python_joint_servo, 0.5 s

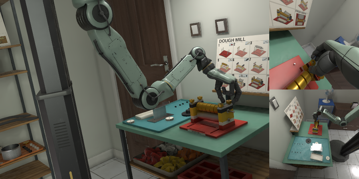R joints -20 19 99 -33 -97 51, 644 98 908, 1 0 -100, 75 -66 1, 31, tips 19 31 149, 31 82 150, 8 81 149, -13 49 77. Torso joints 665. Base. Camera -1 -1158 1300, 16 97 -20, 97 -19 -16
arm.servo_j([-0.348, 0.332, 1.735, -0.568, -1.694, 0.892])
arm.gripper.move(0.031)
arm.move_thumb(0.019, 0.031, 0.149)
arm.move_index(0.031, 0.082, 0.150)
arm.move_middle(0.008, 0.081, 0.149)
arm.move_ring(-0.013, 0.049, 0.077)
torso.move(0.665)
base.move(0.000, 0.000, 0.000)

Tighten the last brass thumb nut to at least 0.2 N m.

arm.servo_j([-0.337, 0.343, 1.794, -0.542, -1.730, 0.802])
arm.gripper.move(0.032)
arm.move_thumb(0.019, 0.030, 0.148)
arm.move_index(0.031, 0.081, 0.150)
arm.move_ring(-0.013, 0.048, 0.079)
